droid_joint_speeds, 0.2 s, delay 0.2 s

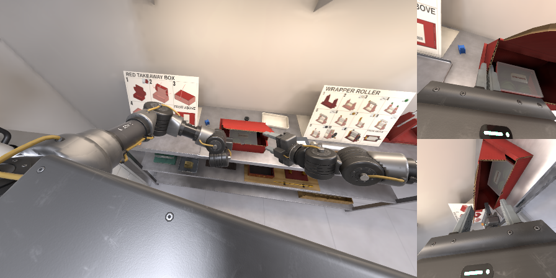R joints 83 46 -122 129 1 -42 -7, 496 -121 216, 59 55 -59, -40 -44 -81, 60. L joints 59 11 -104 94 -58 -97 -12, 559 86 104, 90 15 -42, 18 -98 3, 3. Torso joints 904. Base. Head 17 57. Camera 117 20 727, 52 16 -84, 30 -96 0

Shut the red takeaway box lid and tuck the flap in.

[-0.03, -0.15, 0.03, -0.12, 0.16, 0.19, 0.56, 0.46, 0.01, -0.01, -0.02, -0.01, 0.01, 0.01, 0.02, 0.95, 0.004, 0.000, 0.000, 0.00, 0.00, 0.00]
